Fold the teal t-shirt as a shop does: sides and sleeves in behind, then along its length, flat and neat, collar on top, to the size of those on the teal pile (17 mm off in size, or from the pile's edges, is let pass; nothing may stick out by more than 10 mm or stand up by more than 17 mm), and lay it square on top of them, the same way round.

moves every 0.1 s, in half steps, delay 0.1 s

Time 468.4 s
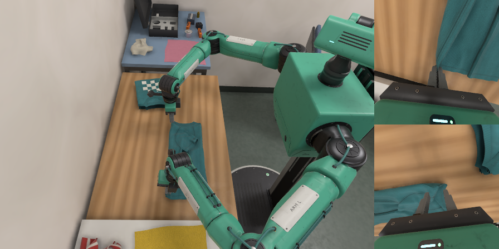C551 R490738453507600500498500600036e538677530 L488745356479598499598521502002e546668280

L522508499501500534500
L522510497501500534500
L520510499499500534500
L520512499499500534500
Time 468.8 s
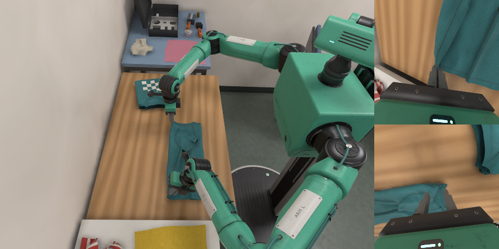C551 R490738453507600500498500600036e538677530 L492747356458591499591542502002e551671275

L518512501499500534500
L516512501499500530500
L512510502501500526500
L508508500501500520500e506518500
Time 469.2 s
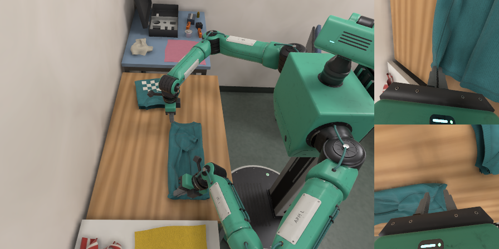C551 R490738452507600500498500600036e538677530 L496750356436577498577564502002e555678273

L506504500
hold
hold
hold
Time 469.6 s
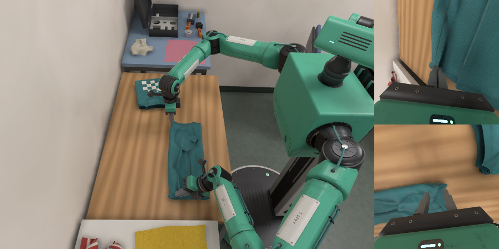C551 R490738453507600500498500600036e538677530 L497751356429571498571571502002e556681273

L506500498
L510500498
L512502496
L512502496500500500510
L508500498500500500507
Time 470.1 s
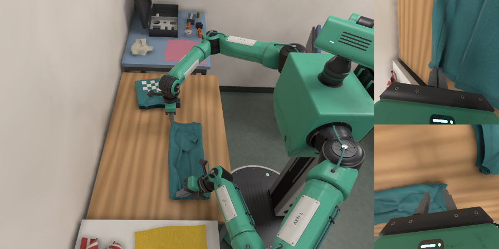C551 R490738452507600500498500600036e538677530 L498751356429571498571571502002e557681272

L504496500
hold
L500496500500502502507
hold
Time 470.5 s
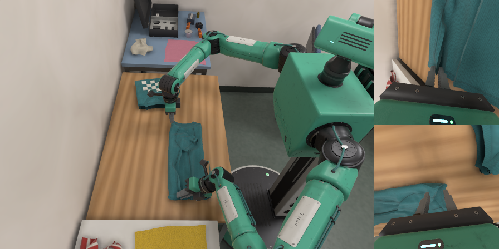C551 R490738452507600500498500600036e538677530 L499751355430571498571570502009e558681272

L504498500500500500500
L506498502
L508498502
L514498502
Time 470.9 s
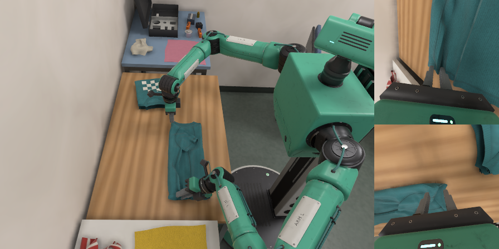C551 R490738452507600500498500600036e538677530 L499751355429571499571571501016e558681271

L520496499
L526496499
L528492501
L526480503500500494500
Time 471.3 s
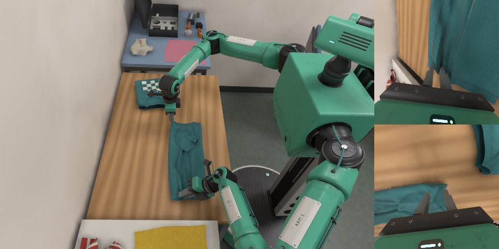C551 R490738452507600500498500600036e538677530 L503751355429571499571571501016e559682271

L522470503500500490500
L514476504500500492500
hold
hold
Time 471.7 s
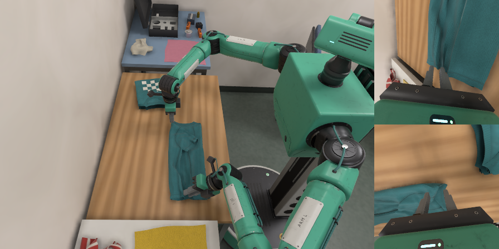C551 R490738453507600500498500600036e538677530 L507747356433574499574567501016e560679270

hold
hold
R502498500 L504490508502496496500
L509482518506492490503
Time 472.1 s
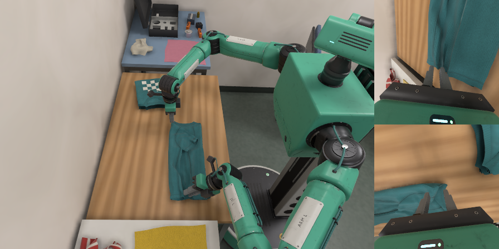C551 R490738452507600500498500600036e538677530 L507747356433574498574567502016e559679270

R502500500 L513472528510488486500
L515468533511484482500e467484525
R502500500 L517466541511482480500
L520466547513480478504
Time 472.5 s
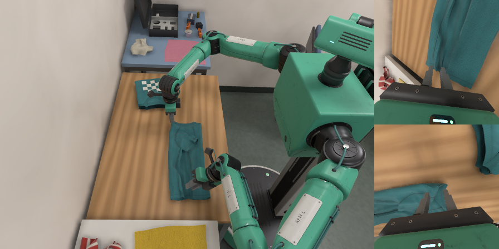C551 R490738452507600500498500600036e538678530 L509741362442582498581557514019e555677273

R502502500 L522476551513476480500
L520482553513474482500
R502502498 L518490557512472486500
L516492559512470488503
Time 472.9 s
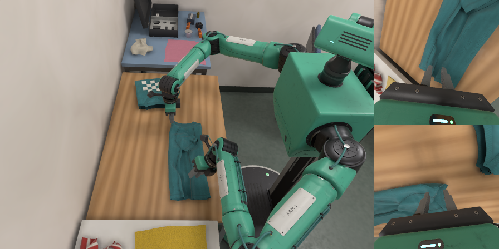C551 R490739452507600500498500600036e538678530 L513736373455589498584543533023e546677281

R502502500 L516494563512470490500e456520566
R502502500 L516492565512470490500e458516567
R504502500500500498500 L516492569512470490500
R504502500 L516494571512468490503
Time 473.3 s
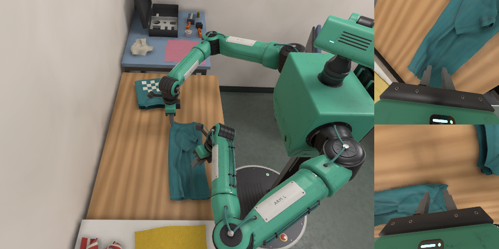C551 R490740452507600500498500600036e538678530 L516735386463593496577533555026e537681295

R502504500 L514496572512468490500
R502504498 L514496572512470490500
R502504498 L515496574512470490500
R502504498 L515498574512470490503
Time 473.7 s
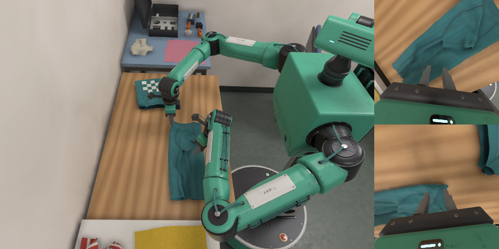C551 R490741452508600500498500600036e538678529 L519735402471596497564522573029e531687310

R502504500 L513496574512470490500
R504504500500500498500 L512498572512470490500e488520568
R504504498 L510502572510468492500e486508571
R502504498 L509506572508466494500e482490571
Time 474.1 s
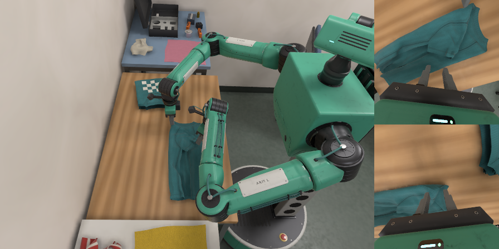C551 R491742452509600500498500600036e538679529 L521735417479598499547511587032e528693325

R502504498 L507512572506468494500e489496572
R502506498 L505518574506468494503e497512572
R502506498 L505524574506466492500
R502506496 L503528574506466494500
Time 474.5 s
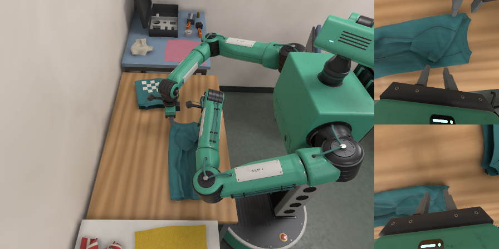C551 R491744452509600500498501600036e538680529 L522738433485599498525506597035e526693341

R502506496 L502528570506468494500
R504506496 L502528564506472496500
R504504498 L500524552506478496500
R504502498 L501518538504484498500
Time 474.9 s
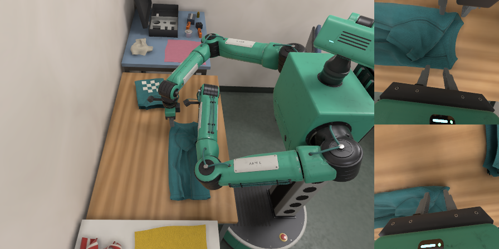C551 R491745451509600500498500600036e537681528 L522745447490599498504502600035e528699356

R502502498 L501508520
L502500506502498500500
hold
hold
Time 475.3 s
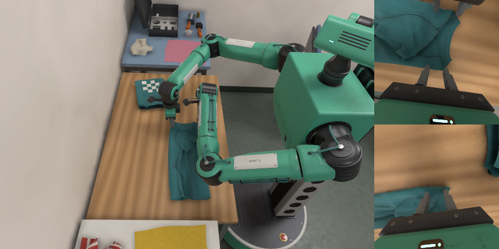C551 R491746451509600500498501600036e538681528 L522746451491600499498501600035e530701360

hold
hold
R502496498 L500498496
R504496496
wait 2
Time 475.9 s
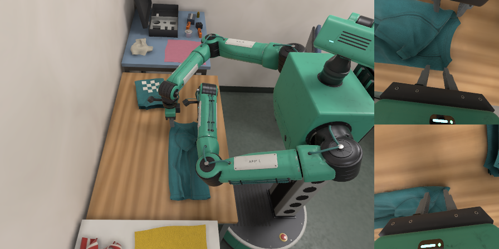C551 R491746451509600500498501600036e537681528 L522746451491600499498500600035e530701360

hold
R502504498 L502504500
R502512498498500500500 L502512500498500500500
R504520500496500500500 L502520500496500500500
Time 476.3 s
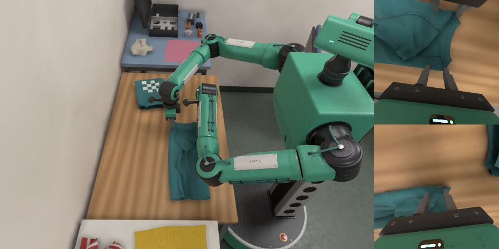C551 R491747451509600500498501600036e537681528 L522747451491600499498500600035e530701360

R506524500496500500500 L502524502496500500500
R506524500496500500500 L502526502496500500500
R504524500496500502500 L502526502496498500500e502500512
R504522500496500502500 L502522500496500500500e502500510
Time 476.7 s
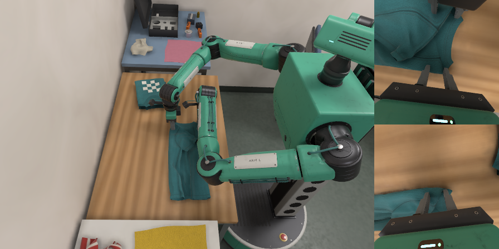C551 R492752451509600496498504600036e539684529 L522753452491600496498504600035e531703362

R504516498498500500494 L502516500498500500495
L502508498
R502504494500500500490 L502502496500500500495
R502504494 L502502494
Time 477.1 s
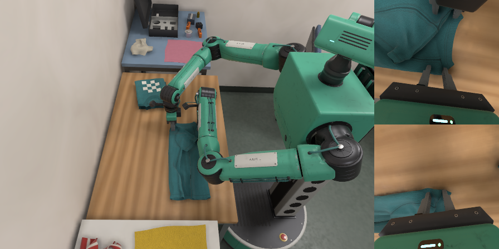C551 R492754451509599495498505600026e540685529 L522755452491599495498505600025e531703363

R502502494500500500494 L502502492500500500494
R504502492 L502502492
R502504492500500500494 L500502492500500500494
L500502490
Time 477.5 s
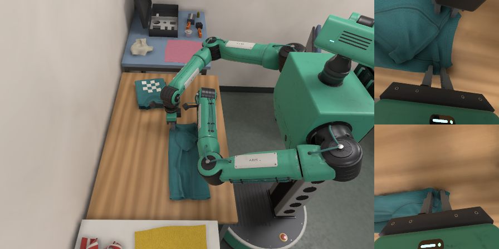C551 R492754450508599494498506600015e539686529 L522755451491599495498505600015e531703362

R504504494500500498495 L502502490500500500495
R504504492 L502502490
R502504492500500500497 L500502492498500500497
R502504492 L500502492
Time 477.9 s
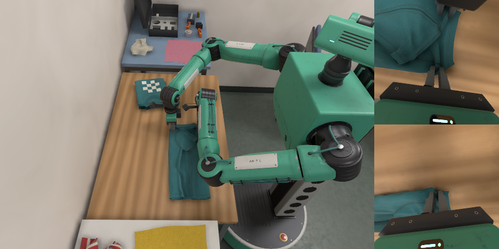C551 R492754449509599494498506600007e539686528 L522755450491599495498505600007e531704361

R504504492 L502502492
R504504492 L502502490
R504504492
L500502494
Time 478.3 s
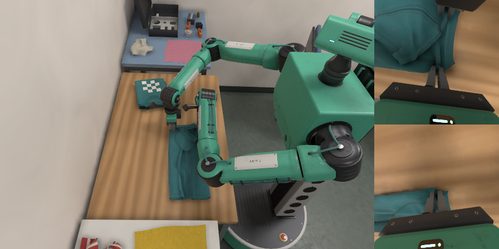C551 R492754448508599494498506600007e539686528 L522755449491599494498506600007e531704360

hold
L502502496
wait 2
R502496504504500500500 L502494502504500500500
R502488512508500500500 L504486510508500500500
